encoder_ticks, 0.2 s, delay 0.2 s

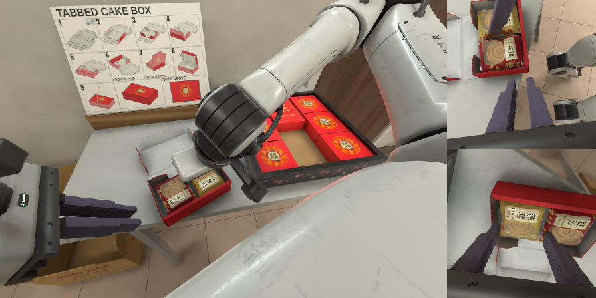R joints 113 37 -104 142 -104 82 -76, 369 -122 58, 44 1 -90, -2 100 0, 73. L joints 115 50 -105 133 -71 53 -11, 324 49 88, 2 -50 -87, -100 -3 0, 18. Torso joints 238. Base. Head -32 48. Camera 137 -41 405, 57 -35 -74, -53 -85 0
3334,2474,861,3661,859,2976,1189,73,3353,2620,848,3559,1245,2650,1925,18,238,0,0,2048,1687,2595

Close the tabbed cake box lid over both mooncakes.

3357,2505,935,3484,1086,3005,1178,73,3353,2621,848,3559,1245,2650,1925,18,238,0,0,2048,1689,2595
